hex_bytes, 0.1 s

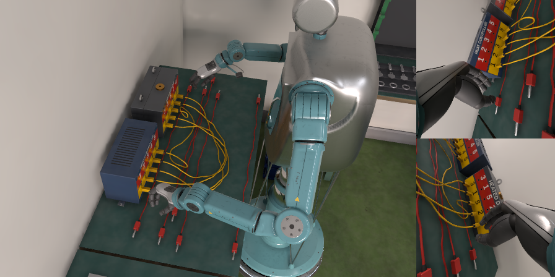R -5 1163 1389, -32 92 21, -87 -20 -45, 23, tips 15 28 124, 24 65 125, 6 65 125. L -129 1166 766, -38 92 -8, 62 20 -76, 23, tips 15 -28 124, 24 -66 125, 6 -65 125. Base. Camera 2048, 2 73 68, 100 -3 0

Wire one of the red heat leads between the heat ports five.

7727BD84586781C8DBC408008008008008008008008008007B37E286D7A082273EC4B800800800800800800800800800800800800
